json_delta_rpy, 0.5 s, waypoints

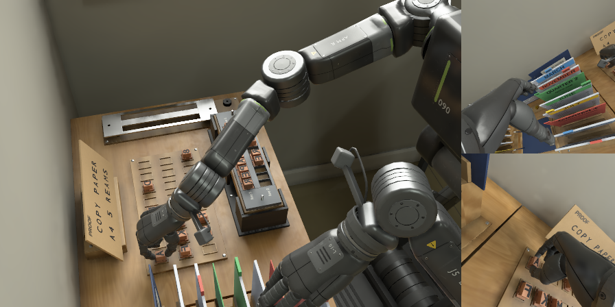R 699 -85 27, 0 0 -100, 99 -14 0, 9, tips 15 30 124, 15 63 126, 7 43 74, -10 40 66, -22 39 60. L 551 231 324, -1 0 -100, -100 0 1, 96, tips 15 12 123, 21 -106 124, 4 -106 125, -13 -107 122, -28 -104 102. Base. Camera 777 508 1015, -25 -61 -75, -93 37 1

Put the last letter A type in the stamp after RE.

{"right": {"position": {"x": 0.1, "y": 0.1, "z": 0.2}, "grip": 0.00, "thumb": {"thumb_x": 0.9, "thumb_y": 14.2, "thumb_z": -3.6}, "index": {"index_x": 2.3, "index_y": -15.1, "index_z": -4.5}, "middle": {"middle_x": 0.0, "middle_y": 0.0, "middle_z": -3.0}, "ring": {"ring_x": 0.0, "ring_y": 0.0, "ring_z": -3.0}, "little": {"little_x": 1.0, "little_y": 0.0, "little_z": -2.0}}, "left": {"position": {"x": -0.1, "y": -0.1, "z": 0.0}}}
